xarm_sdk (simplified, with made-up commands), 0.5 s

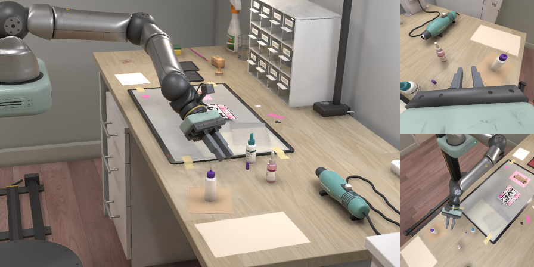R 521 -495 67, 38 -72 -58, -85 -52 10, 20. Camera 18 -1928 742, 27 89 -38, 96 -28 2
arm.set_servo_cartesian([520.8, -494.7, 67.2, 170.1, -54.0, -50.3])
arm.set_gripper_position(154)

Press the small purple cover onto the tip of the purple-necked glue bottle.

arm.set_servo_cartesian([575.4, -456.5, 61.0, 175.9, -36.7, -31.9])
